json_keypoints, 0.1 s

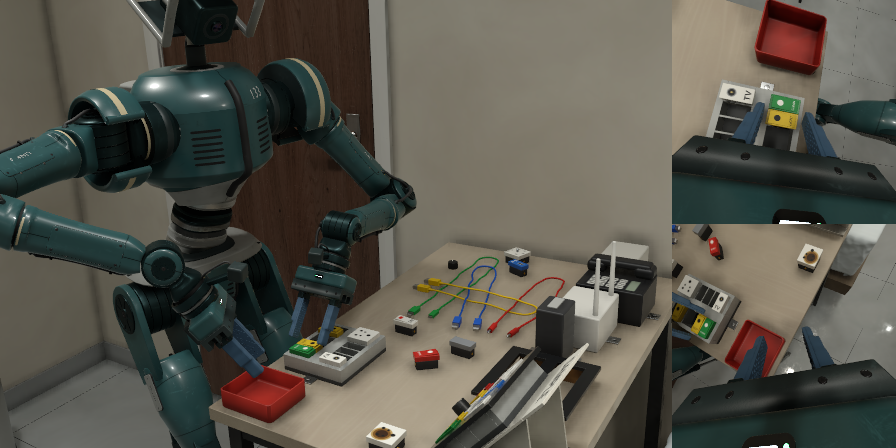R 403 -205 127, 37 44 -82, 76 -65 -1, 50. L 306 -9 60, 11 -58 -81, -98 -19 1, 53. Base. Camera 1262 -824 691, -69 65 -32, 70 71 -6
{"right": {"points": [358.6, -258.4, 225.4, 375.8, -182.6, 127.5, 429.2, -227.8, 126.9]}, "left": {"points": [293.3, 60.1, 157.2, 270.2, -16.1, 60.2, 342.3, -2.0, 59.7]}, "base": [0.0, 0.0, 0.000]}

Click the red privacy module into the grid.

{"right": {"points": [358.6, -258.4, 225.2, 375.8, -182.6, 127.3, 429.2, -227.8, 126.7]}, "left": {"points": [296.8, 63.6, 180.2, 274.2, -13.4, 83.2, 348.8, 3.2, 82.7]}, "base": [-0.1, 0.0, 0.000]}
